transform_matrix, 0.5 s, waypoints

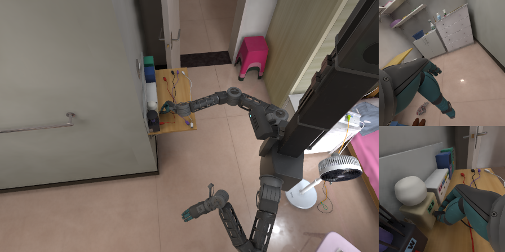R 791 -182 852, 60 29 -74, 41 -91 -3, 1, tips 12 36 124, 18 58 126, 6 45 63, -10 43 56. L 411 420 898, 17 -1 -99, -74 -66 -12, 96, tips 15 12 123, 21 -106 124, 4 -106 125, -13 -107 122. Base. Camera 371 720 2357, 12 -48 -87, -96 -27 1
right matrix: 0.689 0.407 0.599 0.791 0.284 -0.913 0.294 -0.182 0.667 -0.032 -0.745 0.852; gripper: 0.001; thumb: 0.012 0.036 0.124; index: 0.018 0.058 0.126; middle: 0.006 0.045 0.063; ring: -0.010 0.043 0.056
left matrix: 0.652 -0.739 0.168 0.411 -0.748 -0.663 -0.014 0.420 0.121 -0.116 -0.986 0.898; gripper: 0.096; thumb: 0.015 0.012 0.123; index: 0.021 -0.106 0.124; middle: 0.004 -0.106 0.125; ring: -0.013 -0.107 0.122
base: 0.000 0.000 0.000

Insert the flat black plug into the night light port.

right matrix: 0.682 0.414 0.603 0.798 0.284 -0.910 0.303 -0.174 0.674 -0.035 -0.738 0.855; gripper: 0.000; thumb: 0.018 0.059 0.115; index: 0.021 0.035 0.115
left matrix: 0.652 -0.739 0.170 0.415 -0.748 -0.663 -0.012 0.422 0.122 -0.119 -0.985 0.899
